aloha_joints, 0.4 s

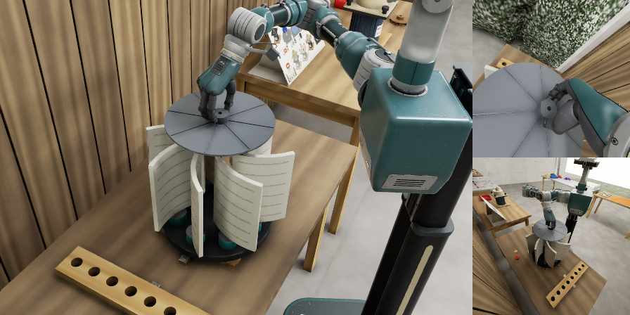R joints 99 69 -83 126 94 -64 12, 444 -136 1098, 0 0 -100, 68 73 0, 33, tips 15 20 124, 24 68 125, 6 67 125, -10 42 56, -22 42 51. Torso joints 709. Base. Camera 416 863 1801, -2 -76 -64, -100 -1 4
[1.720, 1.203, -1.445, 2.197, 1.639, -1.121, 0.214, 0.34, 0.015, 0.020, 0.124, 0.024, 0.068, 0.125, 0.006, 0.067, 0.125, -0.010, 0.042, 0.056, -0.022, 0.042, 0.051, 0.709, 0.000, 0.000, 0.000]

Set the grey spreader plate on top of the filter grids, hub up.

[1.704, 1.211, -1.452, 2.206, 1.616, -1.103, 0.213, 0.19, 0.019, 0.056, 0.112, 0.021, 0.049, 0.119, 0.005, 0.049, 0.118, -0.010, 0.042, 0.056, -0.021, 0.041, 0.051, 0.709, 0.000, 0.000, 0.000]
